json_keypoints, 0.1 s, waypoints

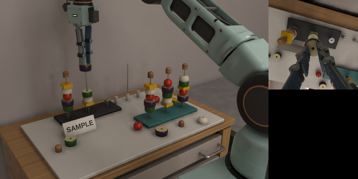R 695 80 228, 2 1 -100, 55 -83 0, 19. Base. Camera -242 476 517, 78 -50 -37, -54 -84 0
{"arm": {"points": [693.0, 79.3, 348.2, 684.5, 96.8, 228.2, 706.1, 64.2, 228.3]}, "base": [0.0, 0.0, 0.000]}

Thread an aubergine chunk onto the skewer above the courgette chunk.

{"arm": {"points": [691.1, 79.0, 325.6, 683.4, 96.8, 205.5, 705.0, 64.3, 205.7]}, "base": [0.7, 0.8, 0.000]}
